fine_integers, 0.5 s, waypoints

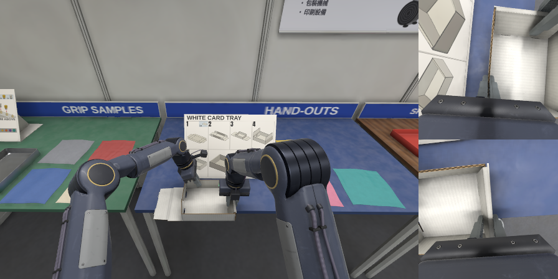R 530 -90 833, 0 1 -100, 0 -100 -1, 20. L 630 49 835, 0 -37 -93, -100 0 1, 2. Base. Camera 60 1 1511, 80 0 -61, 0 -100 0
52970,-9030,83335,-31299,-1,-7,2039,62978,4860,83533,20172,-20071,3794,213,0,0,0

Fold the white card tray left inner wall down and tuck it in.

52936,-9667,82864,-31424,121,-4,1406,62983,4876,83536,20158,-20102,3804,16,-5,0,-1
